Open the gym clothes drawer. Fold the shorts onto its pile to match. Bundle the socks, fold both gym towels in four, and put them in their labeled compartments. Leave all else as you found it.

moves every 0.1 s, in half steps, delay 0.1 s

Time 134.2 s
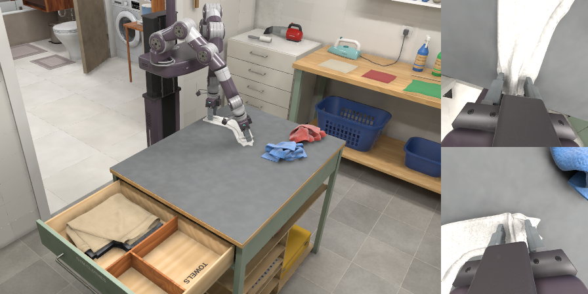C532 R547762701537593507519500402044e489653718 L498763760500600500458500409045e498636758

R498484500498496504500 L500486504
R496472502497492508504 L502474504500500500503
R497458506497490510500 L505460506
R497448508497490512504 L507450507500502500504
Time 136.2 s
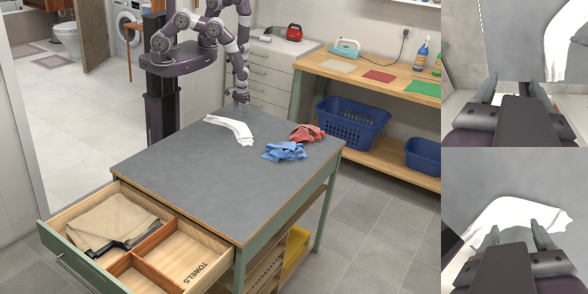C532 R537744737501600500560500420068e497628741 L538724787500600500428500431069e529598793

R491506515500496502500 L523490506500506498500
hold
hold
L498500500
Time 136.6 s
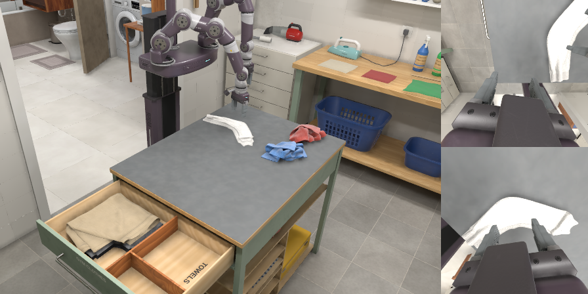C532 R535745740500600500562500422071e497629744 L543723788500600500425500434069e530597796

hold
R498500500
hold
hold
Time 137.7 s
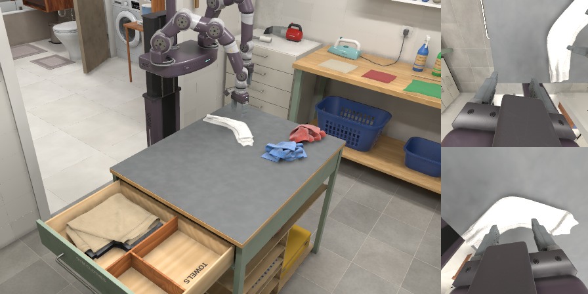C532 R535745740500600500562500422071e497629744 L543723788500600500425500434069e530597796

hold
R498514502
R498532502
R498546504
R500552504
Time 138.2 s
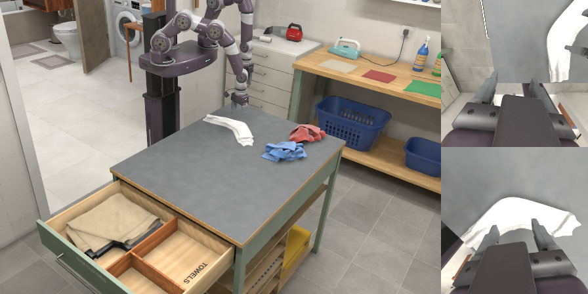C532 R535749740500600500562500421071e498632744 L543723788500600500425500434069e530597796

R500550504
R500542502
R500534502
R498526502
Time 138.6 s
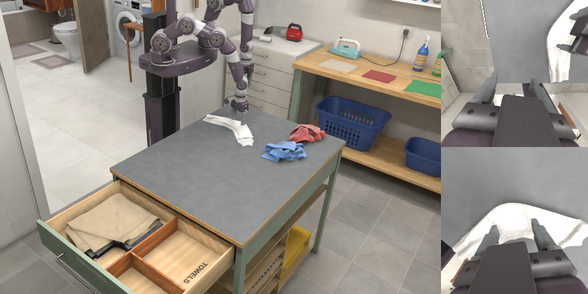C532 R536759741499600500562500421071e500642744 L543723788500600500425500434069e530597796

R498520500
R496516500
R498510500
R498504500
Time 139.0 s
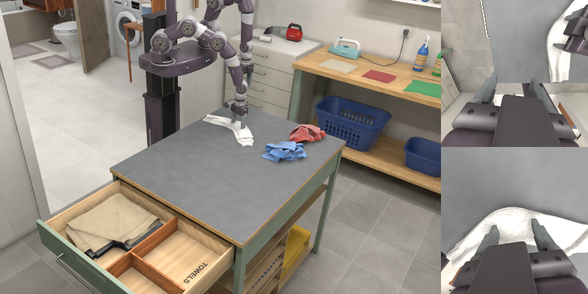C532 R536764741500600500562500422071e501646744 L543723788500600500425500434069e530597796

hold
hold
R496504498500500500494
hold
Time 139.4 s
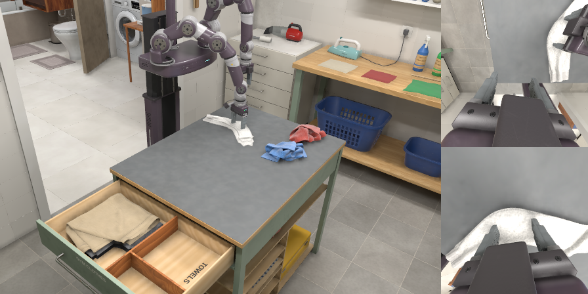C532 R536764741500600500562500422071e501646744 L543723788500600500425500434069e530597796

R496504500
R496504500
R496504500500500500494
hold
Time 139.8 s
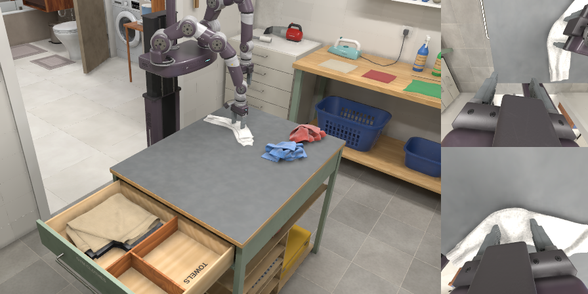C532 R536764741500600500562500422059e501646744 L543723788500600500425500434069e530597796

R496504500500500500493
hold
R496504500500500500493
hold
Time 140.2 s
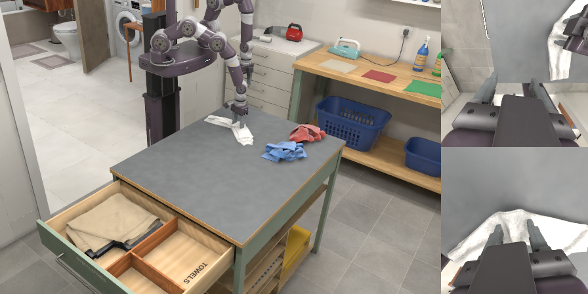C532 R536764741500600500562500422045e501646744 L543723788500600500425500434069e530597796

R496504500500500500493
hold
R496504500500500500494
hold
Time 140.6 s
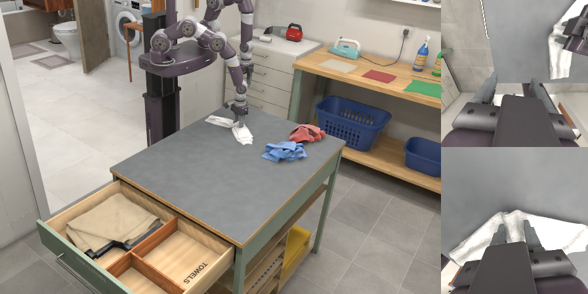C532 R536764741500600500562500422033e501646744 L543723788500600500425500434069e530597796

R496504498500500500493
hold
R496504500500500500493
hold
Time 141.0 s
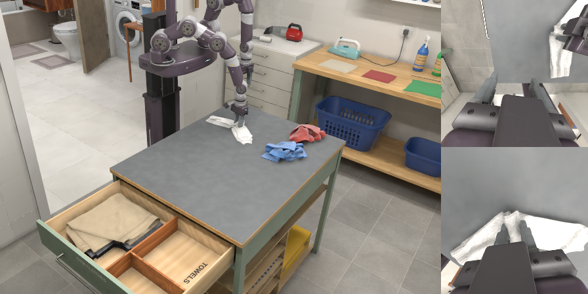C532 R536764741500600500562500422020e501646744 L543723788500600500425500434069e530597796

R496504500500500500493
hold
R494504501500500500493
R494504501500500500493
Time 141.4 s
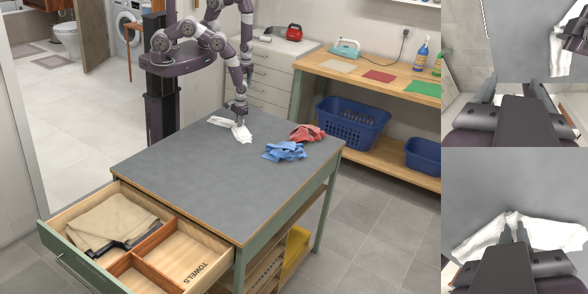C532 R536764741500600500562499422007e501646744 L543723788500600500425500434069e530597796

hold
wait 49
R496498498502500500500
R496492500
R496482500502500498500
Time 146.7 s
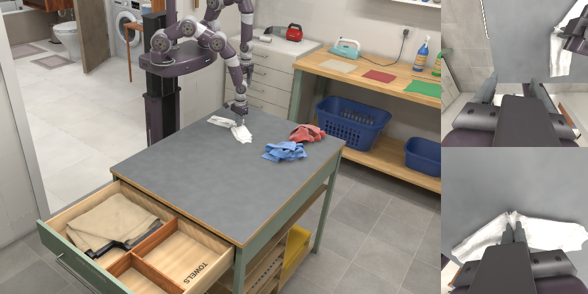C532 R536764741501600500562500422007e501646744 L543723788500600500425500434069e530597796

R496472500504498496500
R496464500
R496462500504500496500
R496462500
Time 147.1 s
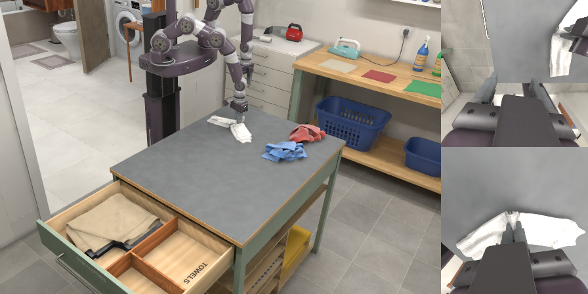C532 R536758741503600502563500422007e500641743 L543723788500600500425500434069e530597796

R496460500504498496500
R496456500506496495500
R496452500505496493500
R492446501507494491500
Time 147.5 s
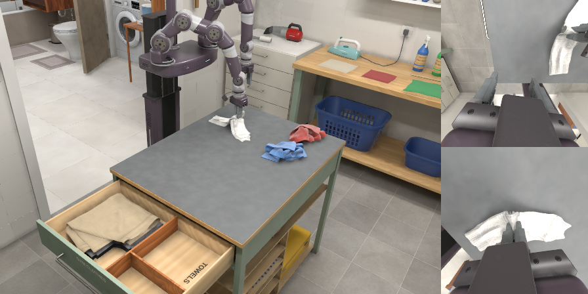C532 R535750741506600505564500423007e497633742 L543723788500600500425500434069e530597796

R486442501509494491500
R484436498511494491500
R480434496511492489500
R476434496511492489500
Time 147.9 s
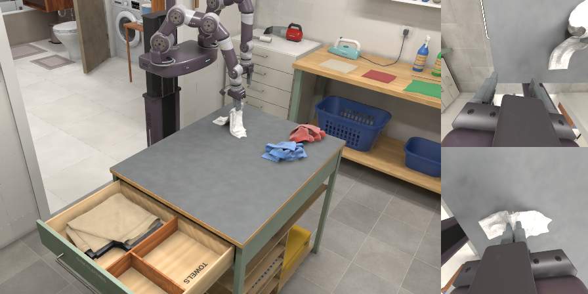C532 R533737741513598512567500426007e491622740 L543723788500600500425500434069e530597796

R474438498511492491500
R472444497511492491500
R470452497509492491500 L498498500
R467458495509494491500
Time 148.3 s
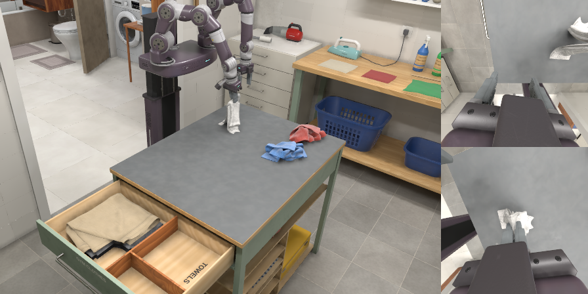C532 R528725740520596520572500430007e480613738 L543723788500600500425500434069e530597796

R463464495507494493500
R455468494508494495500
R449470495506494495500
R445472493506494495500
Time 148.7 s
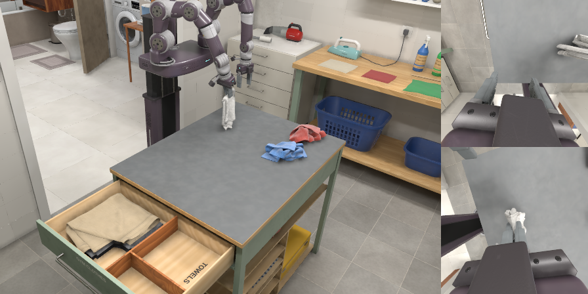C532 R520717739524593527574500433007e469607737 L543723788500600500425500434069e530597796

R441474494508494495500e463472491 Le498500500
R435478492508494495500
R435482492506496495500
R445488495506496497500
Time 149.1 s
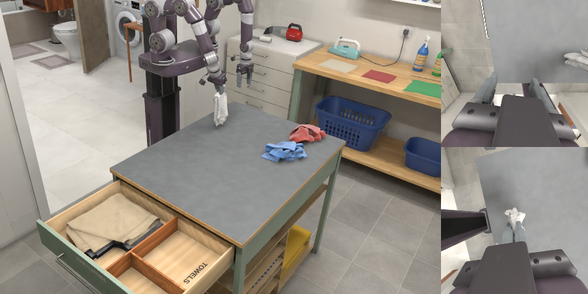C532 R508712737527591532577499436007e459602736 L543723788500600500425500434069e530597796

R460492498504496500500
R478496498
hold
hold
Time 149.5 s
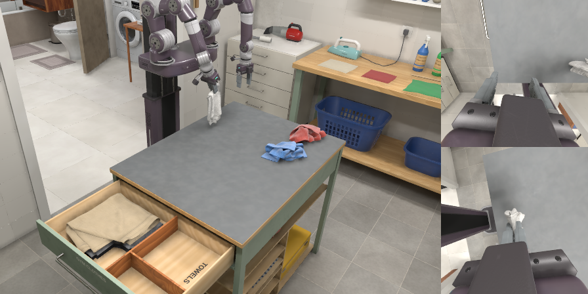C532 R501711736528590534578500437007e453600735 L542723788500600500425500434069e530597796

hold
hold
hold
hold
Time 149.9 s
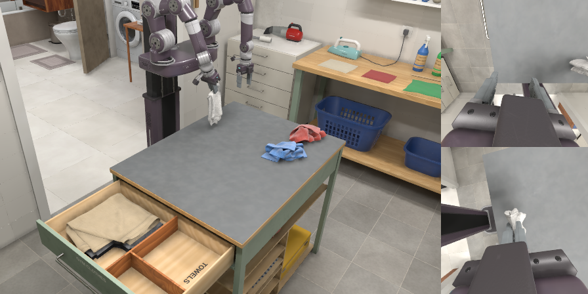C532 R501711736527590534578500437007e453600735 L543723788500600500425500434069e530597796

hold
hold
hold
hold
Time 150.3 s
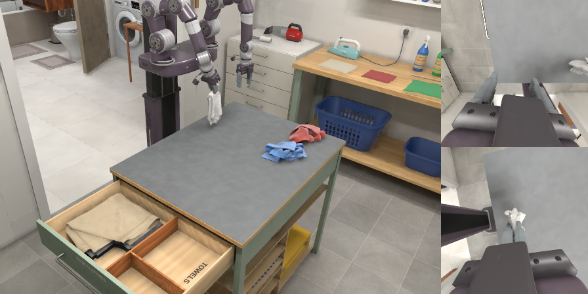C532 R501711736527590534578500437007e453600735 L542723788500600500425500434069e530597796

hold
hold
hold
hold
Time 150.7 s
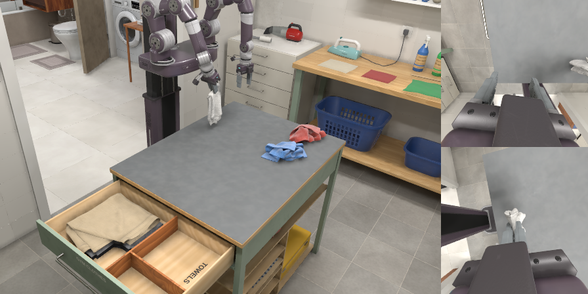C532 R501711736527590534578500437007e453600735 L542723788500600500425500434069e530597796

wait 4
R498506498
R500512496e511508489
R501518492e520510482
R503522488e526510477 Le500500498
